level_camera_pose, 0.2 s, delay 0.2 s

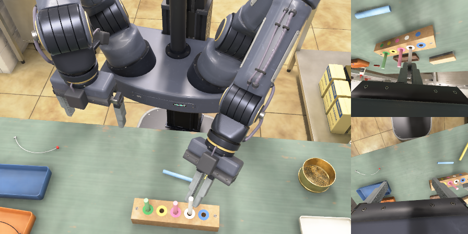R -176 526 401, 0 100 0, 97 0 -26, 110. L 34 629 256, -41 71 -57, 81 0 -59, 9. Camera 728, -1 80 60, 100 1 0
R456631350500600500597500474110 L509657314459571443581500441009

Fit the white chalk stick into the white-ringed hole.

L508659314459571443581500441000
